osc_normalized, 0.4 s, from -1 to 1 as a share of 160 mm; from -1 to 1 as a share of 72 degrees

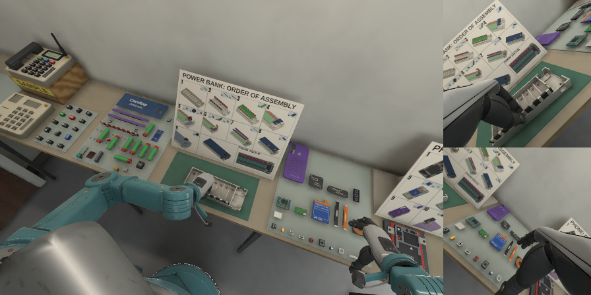R 400 -430 1007, 0 0 -100, 100 0 0, 96, tips 15 -12 123, 21 106 124, 4 106 125. L 434 4 899, 3 -5 -100, -100 7 -3, 0, tips 13 -40 125, 17 -52 125, 4 -53 125. Base. Camera 202 -95 1620, 50 13 -86, 33 -94 5

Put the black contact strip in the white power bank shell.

[0.000, 0.000, 0.000, 0.000, 0.000, 0.000, -1.00, 0.000, 0.000, 0.000, 0.000, 0.000, 0.000, 0.000, 0.000, 0.000, 0.000, 0.000, 0.000, 0.000, 0.000, 0.000, 0.94, -0.012, 0.114, 0.028, -0.020, -0.100, 0.028, -0.001, -0.042, 0.010, 0.000, 0.000, 0.000]
